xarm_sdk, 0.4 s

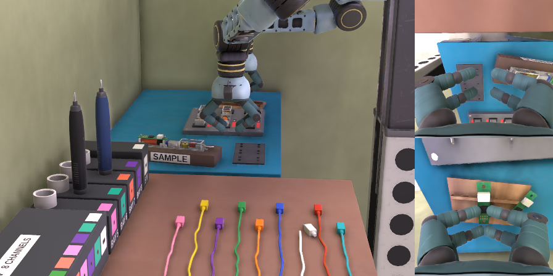R 296 -322 31, 0 -7 -100, 100 -6 0, 7, tips 19 -12 109, 19 12 109, -19 6 108, -19 -6 108. L 301 206 74, 0 0 -100, 100 -3 0, 20, tips 18 18 109, 19 -19 109, -19 -18 109, -19 18 109. Base. Camera 223 1682 526, 8 -95 -30, -100 -9 0
right.set_servo_cartesian([296.0, -321.6, 31.0, 179.7, 4.1, 86.8])
right.set_gripper_position(55)
right.move_thumb(18.5, -11.7, 109.1)
right.move_index(18.6, 11.8, 109.4)
right.move_middle(-18.6, 5.7, 108.0)
right.move_ring(-18.6, -6.1, 108.0)
left.set_servo_cartesian([301.2, 206.4, 74.5, -179.8, 0.2, 88.2])
left.set_gripper_position(156)
left.move_thumb(18.5, 18.1, 108.8)
left.move_index(18.6, -18.6, 109.3)
left.move_middle(-18.6, -17.8, 109.0)
left.move_ring(-18.6, 18.1, 109.1)
base.move(0.0, 0.0, 0.0)

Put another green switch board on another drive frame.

right.set_servo_cartesian([338.8, -254.5, 57.3, 180.0, 3.7, 136.5])
right.set_gripper_position(0)
right.move_thumb(18.5, -6.8, 105.8)
right.move_index(18.6, 3.8, 104.3)
right.move_middle(-18.6, 1.4, 104.9)
right.move_ring(-18.6, -1.9, 104.9)
left.set_servo_cartesian([301.3, 206.6, 74.4, -179.8, 0.2, 88.2])
left.set_gripper_position(154)
left.move_thumb(18.5, 18.7, 108.9)
left.move_index(18.6, -18.4, 109.2)
left.move_middle(-18.6, -17.5, 109.2)
left.move_ring(-18.6, 17.7, 108.9)
